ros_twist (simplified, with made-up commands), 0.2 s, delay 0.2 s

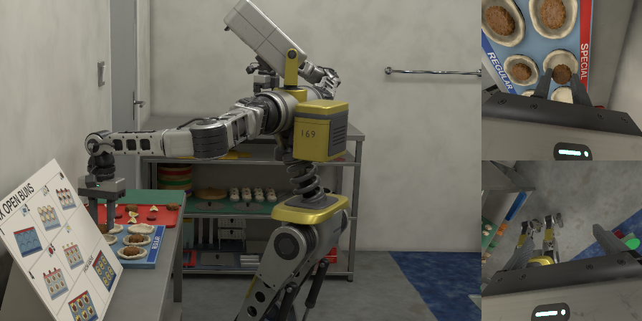R 275 -279 1135, 0 0 -100, -1 -100 0, 110. L 271 576 922, 0 0 -100, 97 22 0, 35. Camera -813 1714 1429, 50 -84 -21, -86 -52 3

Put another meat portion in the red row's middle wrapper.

right_twist: {linear: {x: 0.000, y: 0.000, z: 0.000}, angular: {x: 0.00, y: 0.00, z: 0.00}}
right_gripper: {position: 0.110}
left_twist: {linear: {x: 0.000, y: -0.001, z: -0.018}, angular: {x: 0.00, y: 0.00, z: 0.00}}
left_gripper: {position: 0.031}
